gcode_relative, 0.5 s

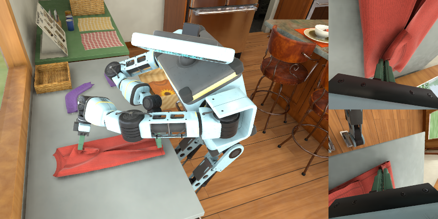R 229 43 830, 0 60 -80, 0 80 60, 4. L 585 -45 835, 33 41 -85, 1 90 44, 4. Base. Camera 511 782 1741, -28 -70 -65, -94 33 5

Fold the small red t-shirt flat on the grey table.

T1 G91 G1 X0.8 Y-2.5 Z2.6 A-1.3 B-0.3 C0.2 S14.1
T2 G91 G1 X0.3 Y5.3 Z2.6 A0.0 B0.0 C0.0 S17.2
